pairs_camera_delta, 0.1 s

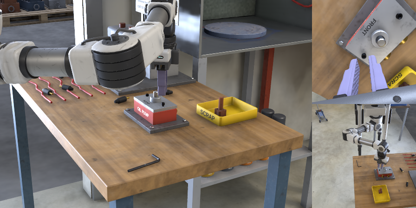R 18 -40 1284, 0 93 36, 15 -35 92, 18. Base. Camera 528, 1 -93 -36

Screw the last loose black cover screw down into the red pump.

position x=+2 y=+14 z=+3 rotation rx=+0.2 ry=-23.4 rz=-8.9
